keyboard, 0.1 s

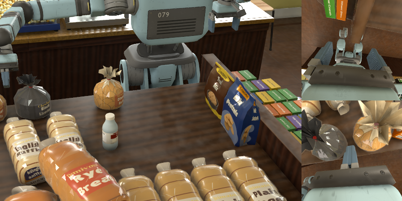R -488 841 1485, 18 74 -65, -96 0 -26, 0. L 321 705 1769, 0 100 0, -95 0 -30, 94. Camera 941, 2 51 86, 100 -4 0

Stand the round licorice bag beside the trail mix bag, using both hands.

R> d1 f3 s3
